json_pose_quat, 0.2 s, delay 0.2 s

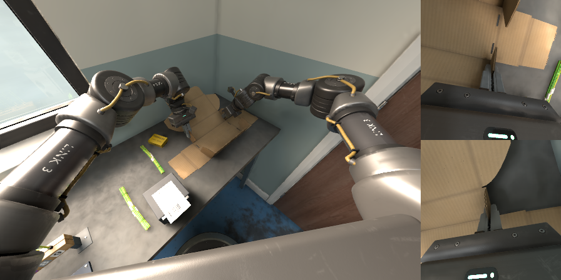R 738 -185 35, 46 32 -83, 57 -82 0, 2. L 604 20 49, -30 -21 -93, -58 81 0, 2. Base. Head -9 49. Camera 126 -11 554, 64 -10 -76, -15 -99 0
{"right": {"position": [0.738, -0.185, 0.035], "rotation": [0.089, -0.911, -0.288, -0.282], "gripper": 0.002}, "left": {"position": [0.604, 0.020, 0.049], "rotation": [0.180, 0.299, -0.935, 0.056], "gripper": 0.002}, "base": [0.000, 0.000, 0.000], "head": [-0.150, 0.862]}

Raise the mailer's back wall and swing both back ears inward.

{"right": {"position": [0.747, -0.180, 0.034], "rotation": [0.100, -0.902, -0.284, -0.309], "gripper": 0.000}, "left": {"position": [0.611, 0.026, 0.048], "rotation": [0.162, 0.301, -0.939, 0.046], "gripper": 0.000}, "base": [0.000, 0.000, -0.001]}
